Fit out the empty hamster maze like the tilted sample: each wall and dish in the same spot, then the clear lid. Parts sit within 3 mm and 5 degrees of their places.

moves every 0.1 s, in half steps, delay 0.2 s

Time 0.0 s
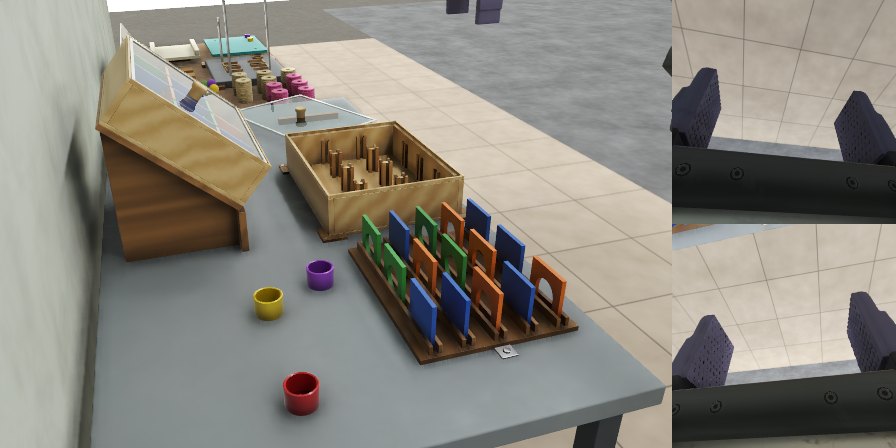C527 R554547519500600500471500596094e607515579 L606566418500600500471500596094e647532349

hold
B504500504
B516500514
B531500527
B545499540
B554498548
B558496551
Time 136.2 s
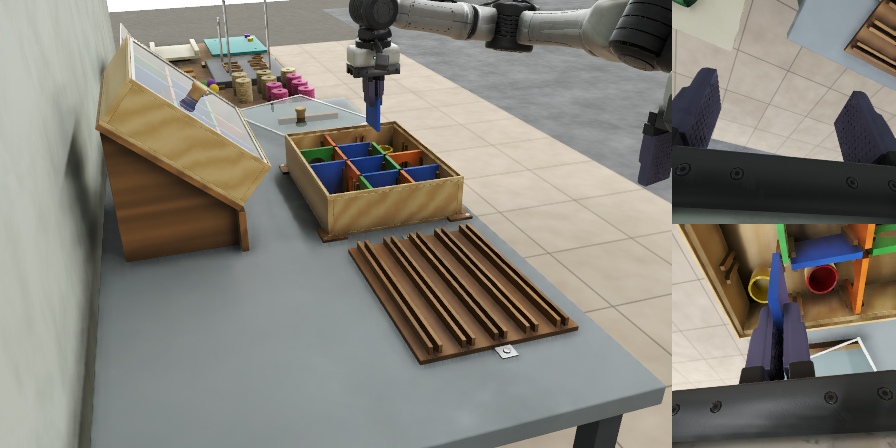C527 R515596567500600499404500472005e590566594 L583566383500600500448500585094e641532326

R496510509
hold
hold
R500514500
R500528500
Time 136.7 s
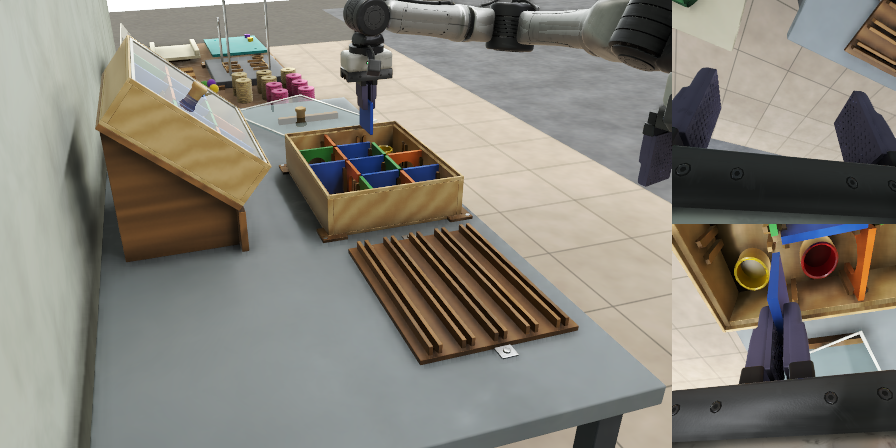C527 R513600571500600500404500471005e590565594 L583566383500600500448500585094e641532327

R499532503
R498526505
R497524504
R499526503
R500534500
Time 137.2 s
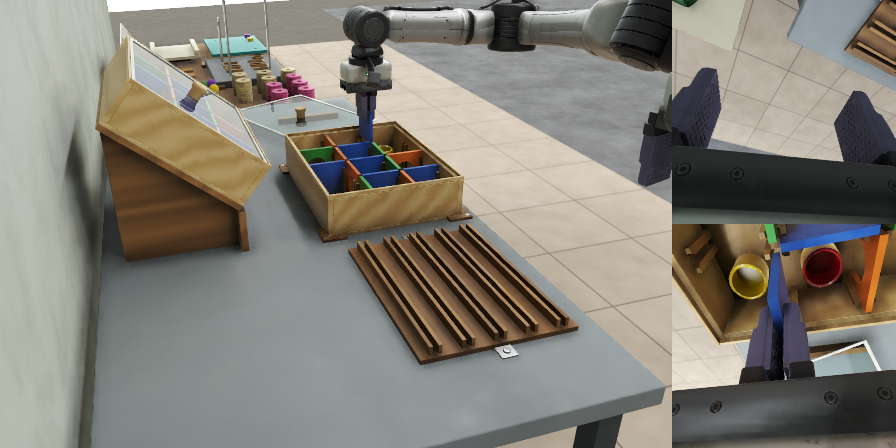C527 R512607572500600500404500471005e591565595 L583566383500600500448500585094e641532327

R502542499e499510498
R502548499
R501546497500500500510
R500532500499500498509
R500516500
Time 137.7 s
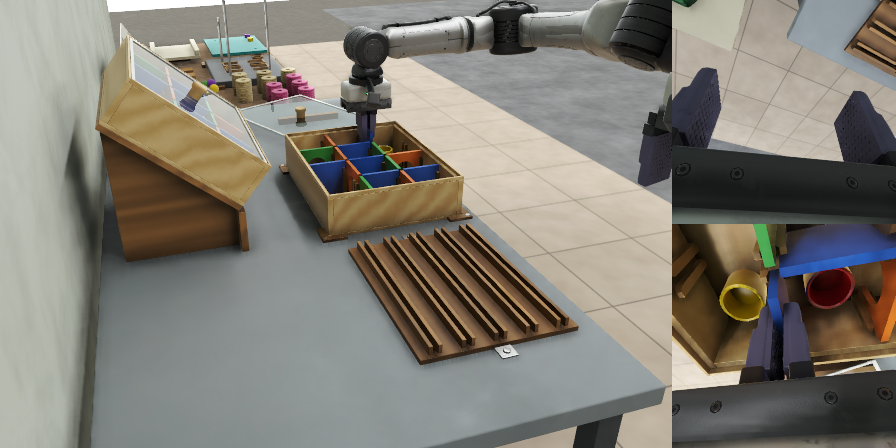C527 R513618572500600500404500471005e591566594 L583566383500600500448500585094e641532327

hold
hold
hold
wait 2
R500468500501500502500
R498430501505498502500
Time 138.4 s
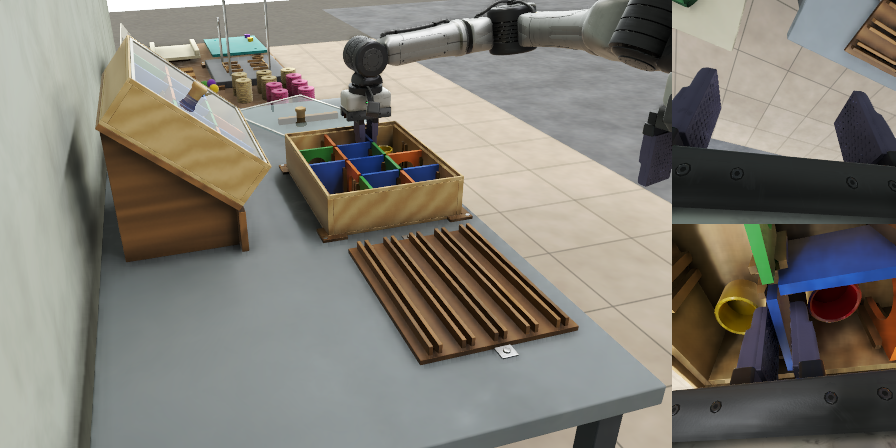C527 R513620572501600499404500471014e590566594 L583566383500600500448500585094e641532327

R497396504516490505500e498492501
R494380510525482509500e492494498
R484380529533478514500e490486498
R472396554535478515538e487482498
R456436587534478513500e489490497
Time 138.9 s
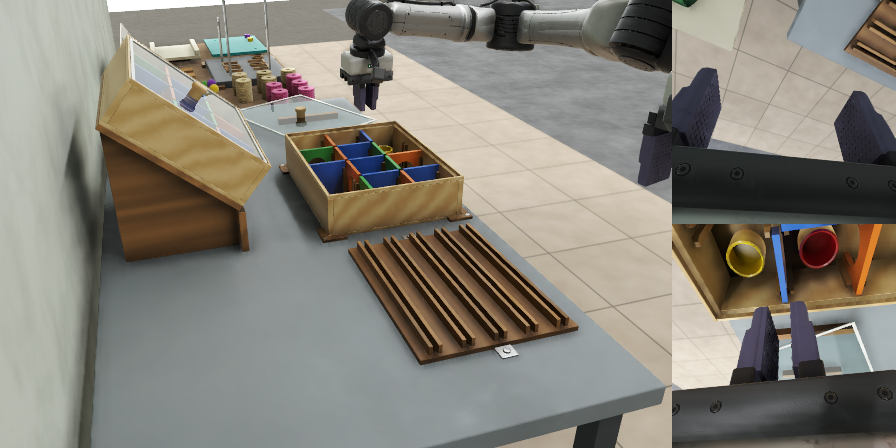C527 R512597573494599512407499463014e590565595 L583566383500600500448500585094e641532327

R442472613530480513500
R436496623528482514500
R435500624527482517500
R433498624526482518500e488496495
R434496626526482518500e480494493
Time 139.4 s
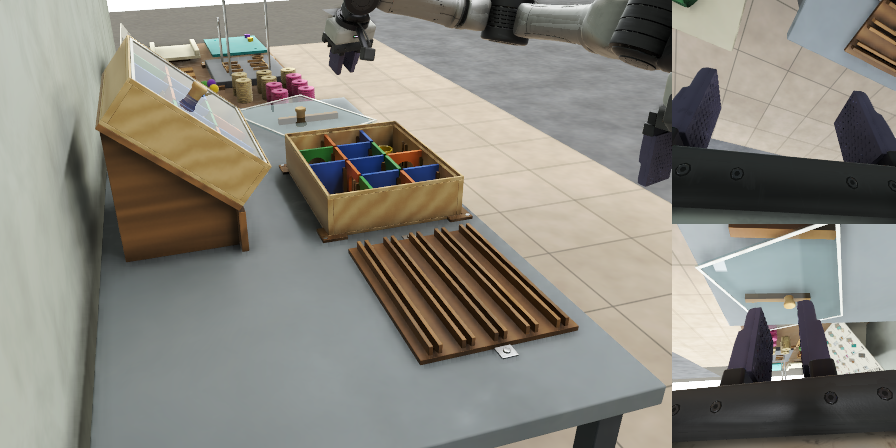C527 R497585602475589538416500445032e587560594 L583566383500600500448500585094e641532326

R435496624527482520500e476492490
R435496624525482521500e467486486
R436498618522482520500
R440498612522482520500
R452506589518486517500
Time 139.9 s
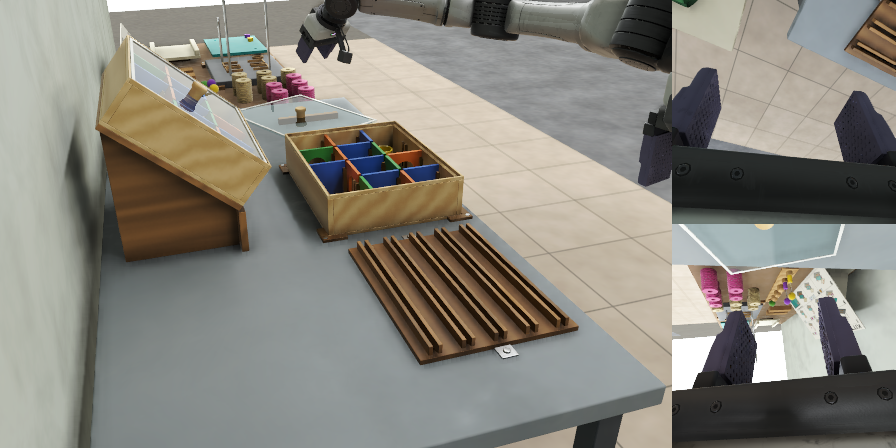C527 R481585632457576549425500434052e582558591 L583566383500600500448500585094e641532327

R467516565514490513500
R483514536
R495504516505498504500
R498500505
hold
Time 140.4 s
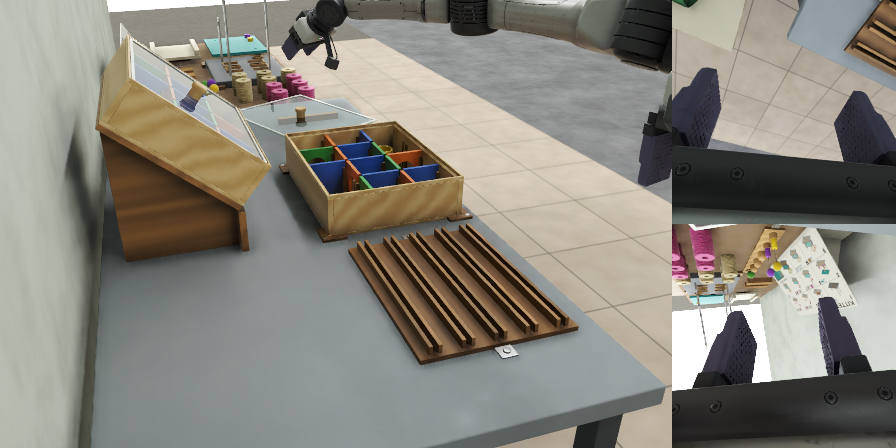C527 R472587649444565552432500427052e568553584 L583566383500600500448500585094e641532327

hold
hold
R500502500
R500508500e499506498 L500498500e500504500
R500516500e499514498 Le501506502
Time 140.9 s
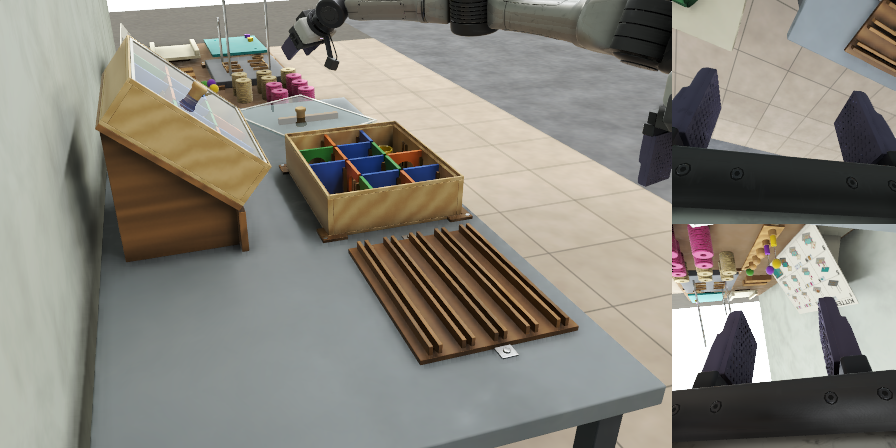C527 R472587649444564552432500427052e568553584 L583566383500600500448500585094e641532327

R500522500e500522500 Le500510504
R500526500e500528500 Le500512504
R500532500e500534500 Le500516504
R500536500e500538500 Le501518506
R500538500e500540500 Le501520506
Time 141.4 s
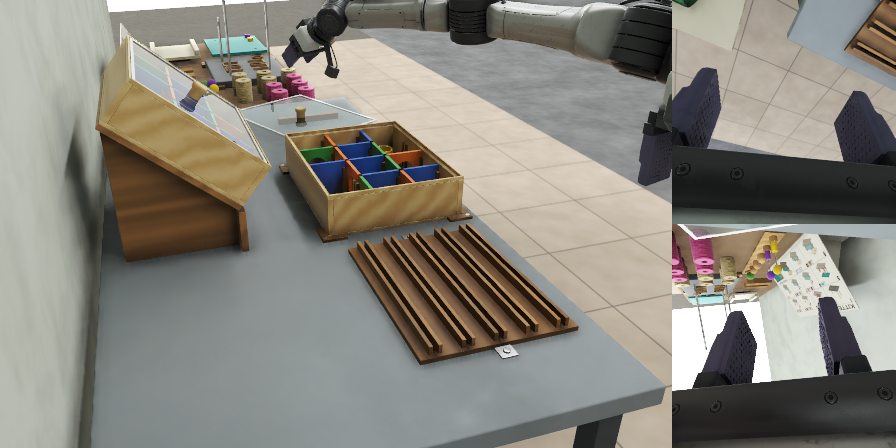C527 R472593649444564552432500427052e568559583 L583566383500600500448500585094e641535327

R500540500e500542500 Le499520507
R500542500e500542500 Le499520507
R500542500e500542500 Le499520507
R500540500e500542500 Le499520507
R500538500e500540500 Le500520509
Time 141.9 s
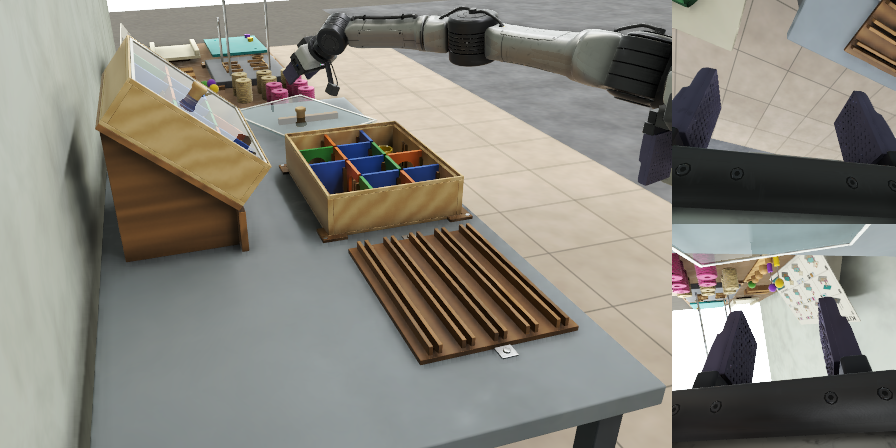C527 R472603649444564552432500427052e568568583 L583566383500600500448500585094e641539329

R500534500e500536500 Le499518507
R500530500e499528498 Le499514507
R500524500e500524500 L500502500e500512504
R500518500e500518500 Le500510504
R500512500e500512500
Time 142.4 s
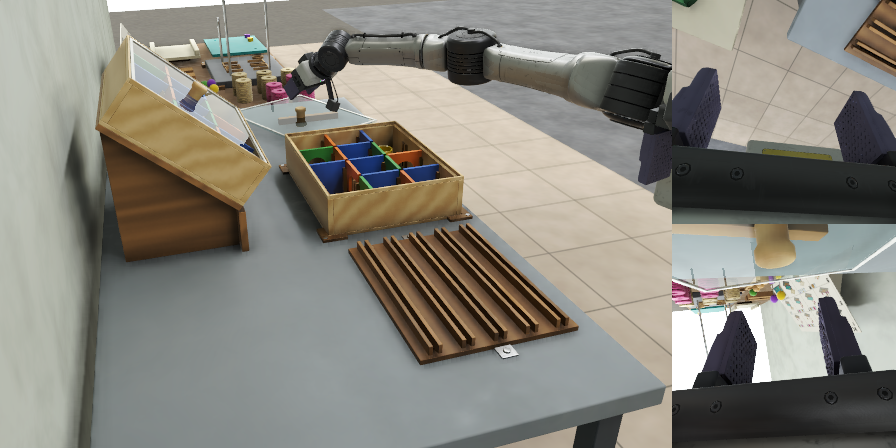C527 R472613649444564552432500427052e568579583 L583566383500600500448500585094e641545331

hold
hold
R500504500
R499524498
R500542496499500498460
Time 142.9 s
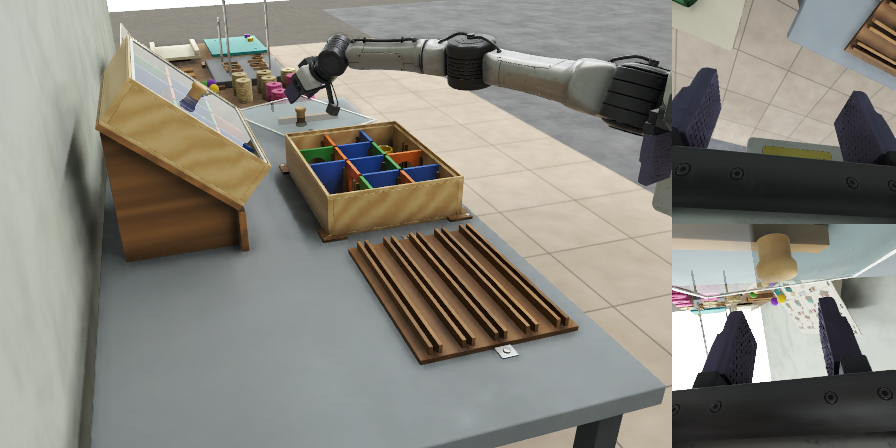C527 R472615649444564552432500427052e568580583 L583566383500600500448500585094e641545331

R501542497499500498460
R499530498500500500460
R500516500
R500506500500500500460
R501502502500500500462
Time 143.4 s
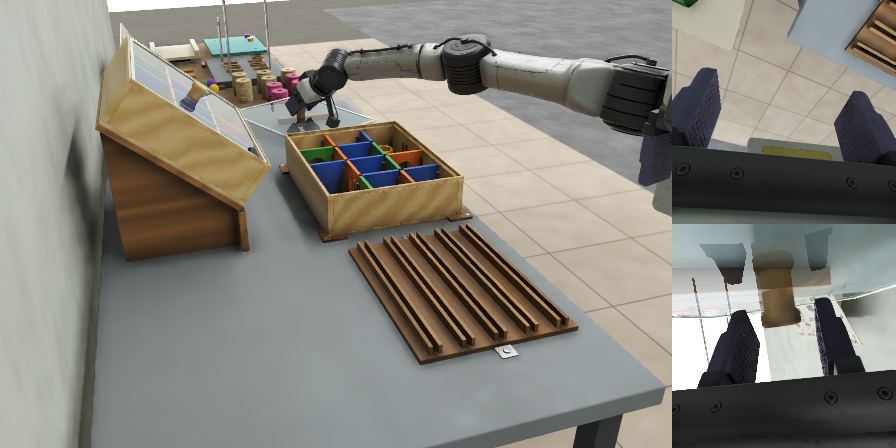C527 R472623649444564552432500427037e566582582 L583566383500600500448500585094e641545331

R500500500
hold
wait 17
R502502499
Re500502500
Re499502498
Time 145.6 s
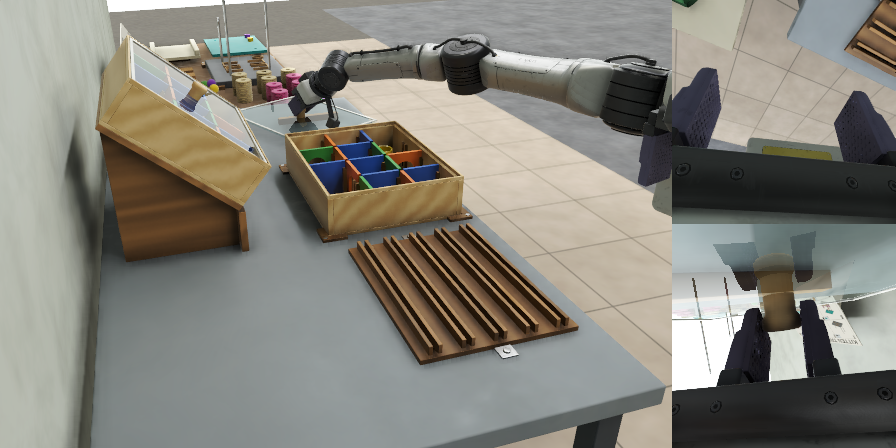C527 R472623649444564553432500427027e567582582 L583566383500600500448500585094e641545331

Re497502499
Re497502499
Re497502499
Re497502499
Re497502499
R502498499e500500500
R505482493500502500500e516498512
R507462483e528494523
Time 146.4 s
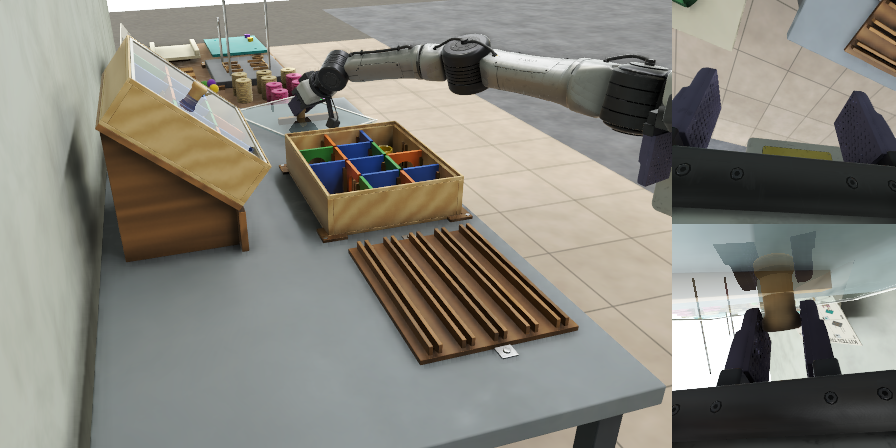C527 R472623649444564553432500427027e567582583 L583566383500600500448500585094e641545331

R508438473500502500500e527426517 Le500498500
R511424465500504500500e527394513
R515402440500506500500e536354508
R515366401503506501500
R511352360503508501500
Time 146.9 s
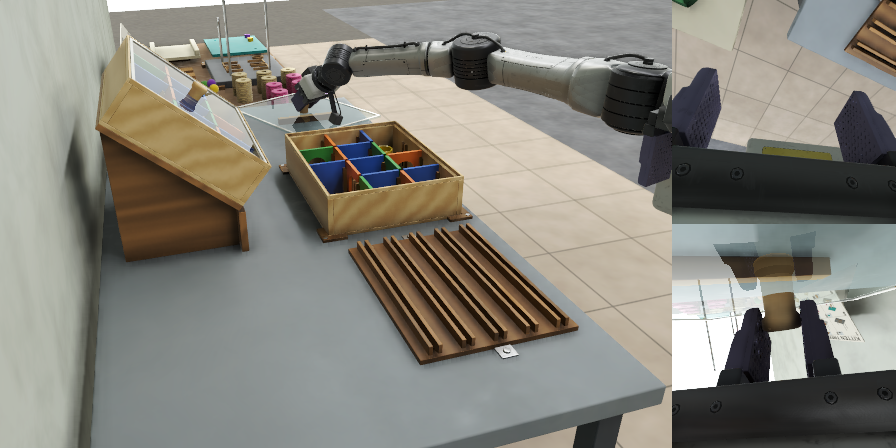C527 R476621648446565553429500429027e574580587 L583566383500600500448500585094e641545331

R505352318505508502500
R500366280507508501500
R502394254507506501500
R510428252506506499500
R523466281504508498500
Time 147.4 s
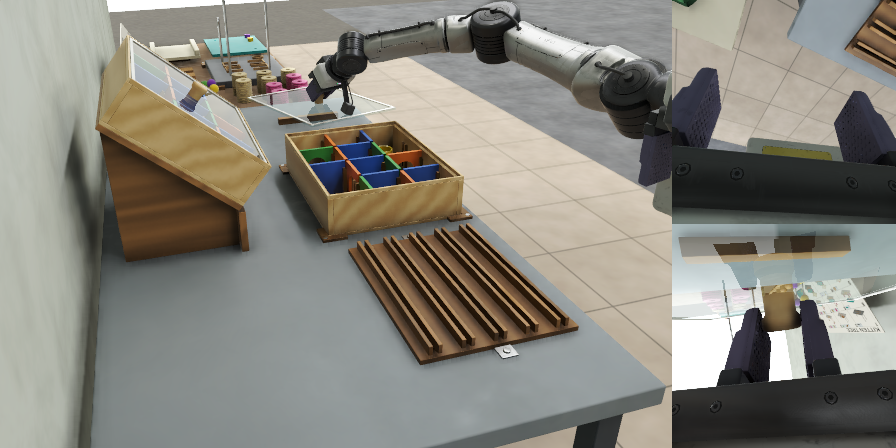C527 R484608639451566557423498436027e584557590 L584566383500600500448500585094e641545331

R533496355502508499500
R536502410500510500500
R536498419500510500500
R532498412500510500500
R531498406498510501500
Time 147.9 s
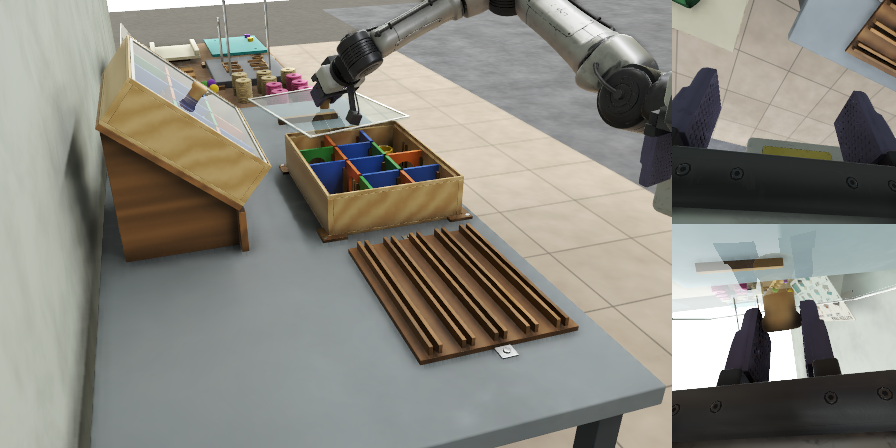C527 R491602596456564563418500443027e584540583 L584566383500600500448500585094e641545331

R532500408497510499500
R534500411499510498500
R534500411500510500500
R533498410500510500500
R533498410500510500500e464514483
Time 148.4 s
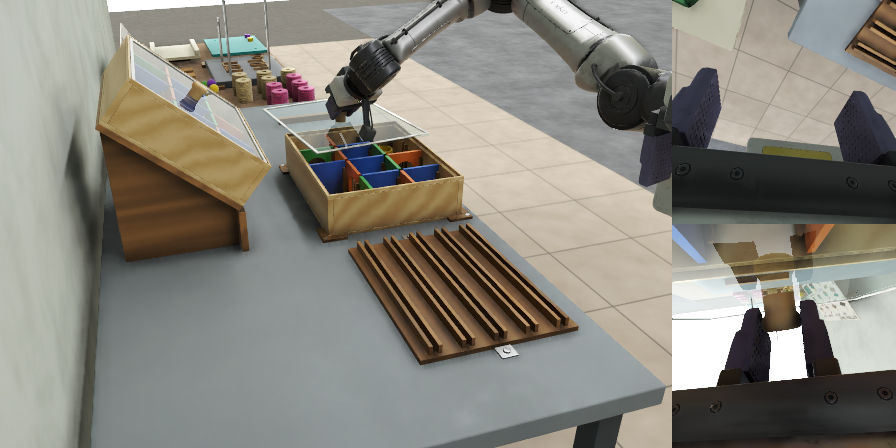C527 R500602571463565566413500451027e579541581 L583566383500600500448500585094e641545331

R533500410500512500500e456514478
R532502415500510500500e455512474
R527506431500508500500e460496467
R518512449500506500500e469478462
R509510475e483480473
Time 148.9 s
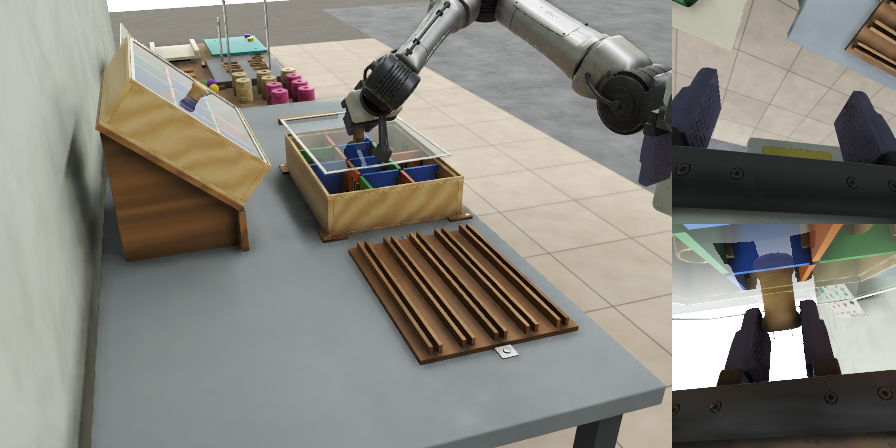C527 R508603547468564570409500459027e568543574 L583566383500600500448500585094e641545331

hold
hold
hold
hold
R499498498
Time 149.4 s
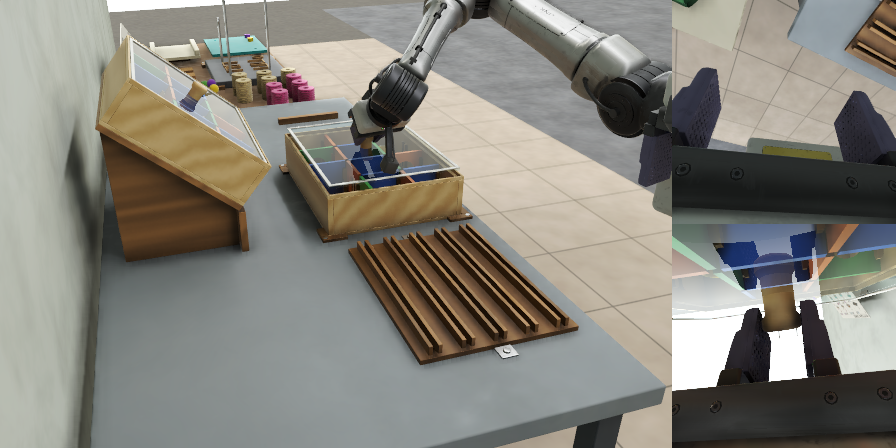C527 R510605543470564570408500460027e566540571 L583566383500600500448500585094e641545331

R499500498
R499504498
R500508500
R500510500
R500512500
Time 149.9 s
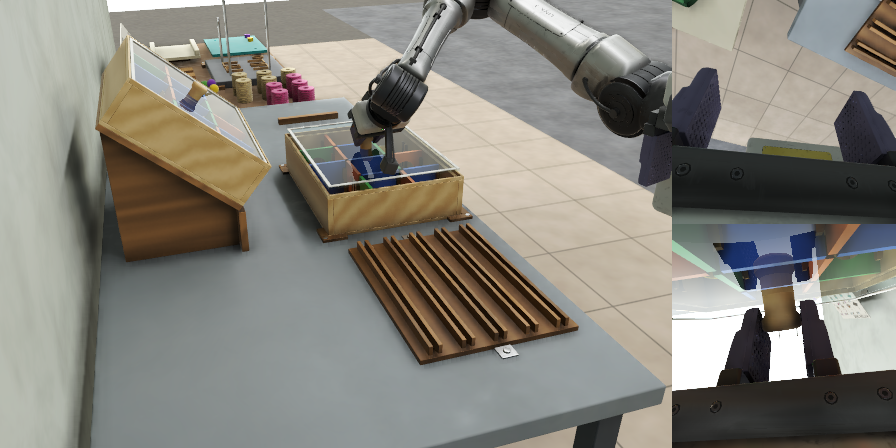C527 R510605542470564570408500461027e565541571 L583566383500600500448500585094e641545331

R500510500
R500506500
R500504500
hold
hold
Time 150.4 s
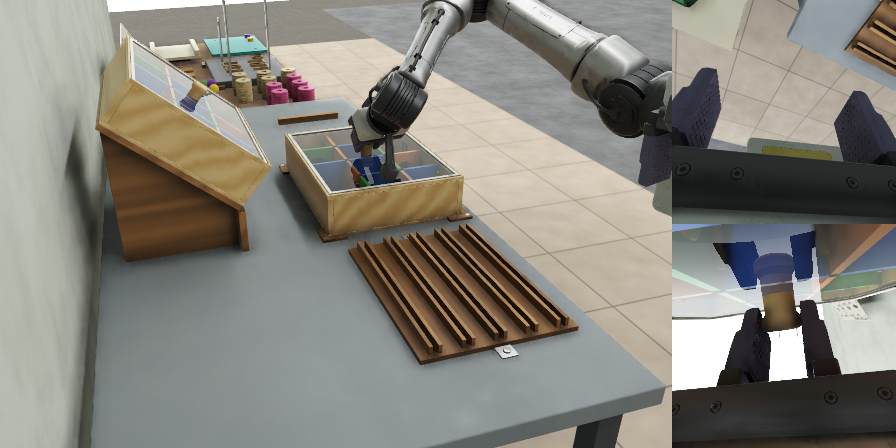C527 R510608542470564570408500461027e565542571 L583566383500600500448500585094e641545331

R500500500500500500515
hold
hold
hold
hold
hold
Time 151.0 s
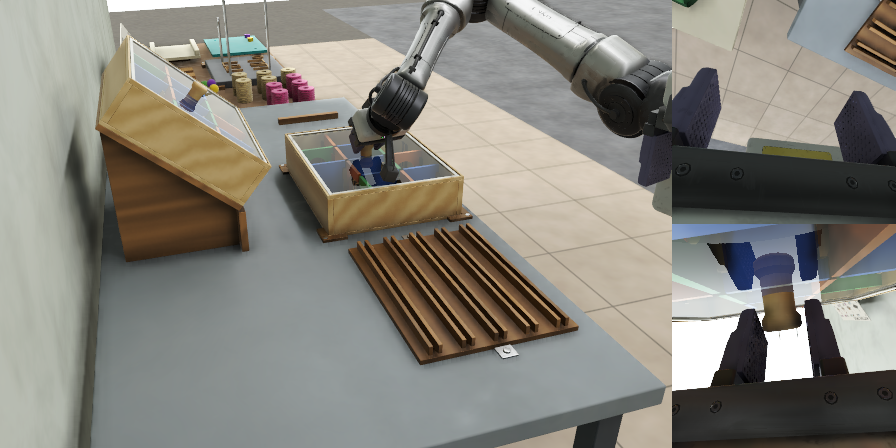C527 R510609542470564570408500461042e564542571 L583566383500600500448500585094e641545331

R500496500
R499476498
R501450497
R502422492
R506408486e533428478
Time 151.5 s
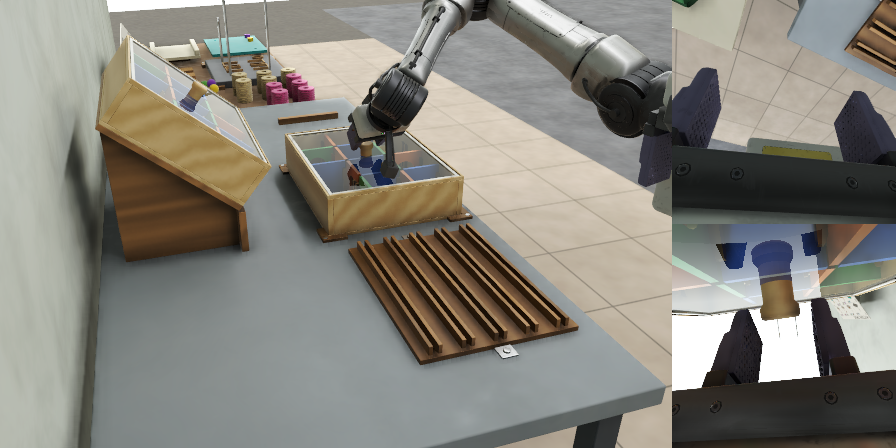C527 R510603542470564570408500460042e566539571 L583566383500600500448500585094e641545331

R508416485e531428472
R505438488e522454481
R503470494
hold
hold
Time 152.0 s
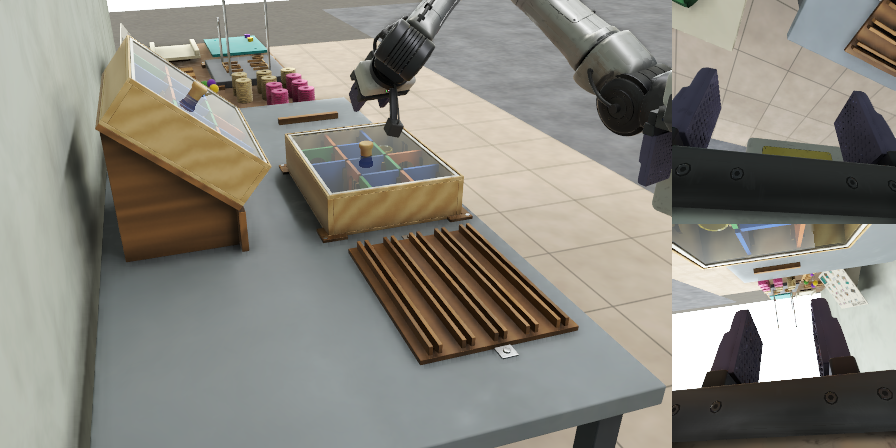C527 R512586539470564570408500461042e573527567 L583566383500600500448500585094e641545331

hold
hold
hold
hold
hold
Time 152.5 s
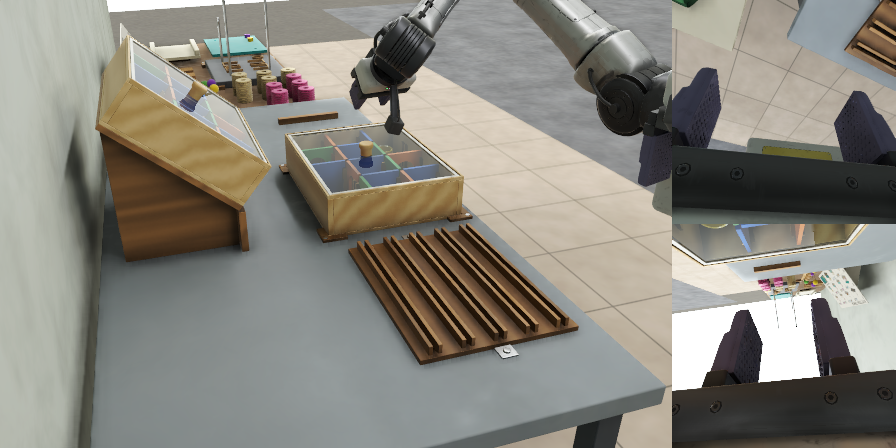C527 R512585539470564570408500461042e573527567 L583566383500600500448500585094e641545331

hold
hold
hold
hold
hold
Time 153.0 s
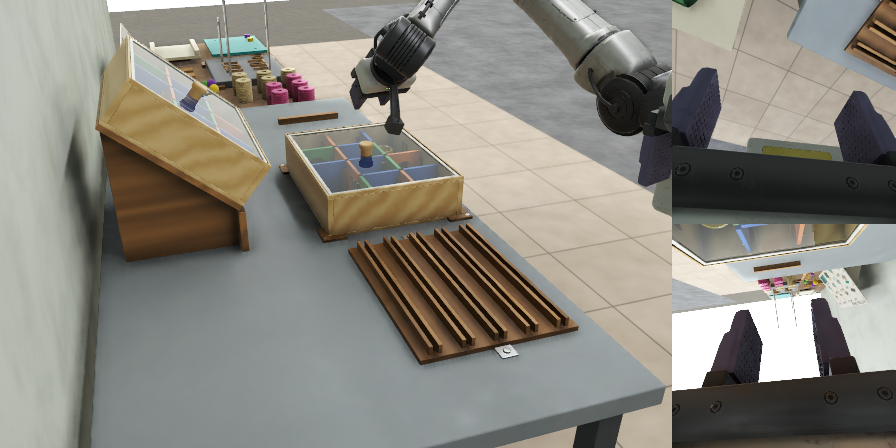C527 R512585539470564570408500461042e573527567 L583566383500600500448500585094e641545331

done
